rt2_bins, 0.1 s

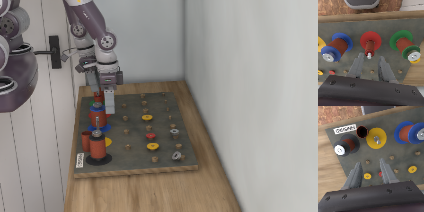R 399 -148 162, 0 0 -100, 0 100 0, 46. L 349 118 135, 18 -5 -98, 22 97 0, 38. Base. Camera 428 -1650 798, 8 92 -39, 100 -10 -2

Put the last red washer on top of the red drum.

0 136 130 128 128 128 128 131 124 133 132 128 133 132 152 128 128 128
